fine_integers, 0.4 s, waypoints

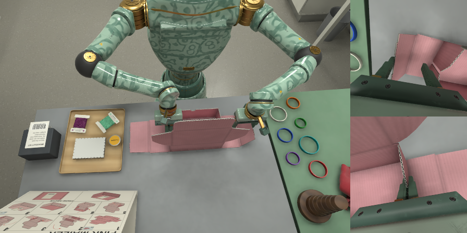R 533 -123 27, 50 0 -87, 2 -100 1, 3. L 524 191 70, -1 1 -100, 1 -100 -1, 71. Base. Camera 883 -135 911, -44 4 -89, 7 100 2
53336,-12339,2673,30266,377,8099,265,52391,19069,7011,-31362,-198,214,7070,0,0,0

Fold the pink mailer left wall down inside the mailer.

53336,-12425,1896,30190,483,8092,0,52468,17260,8211,-32174,-243,229,7005,-5,12,11
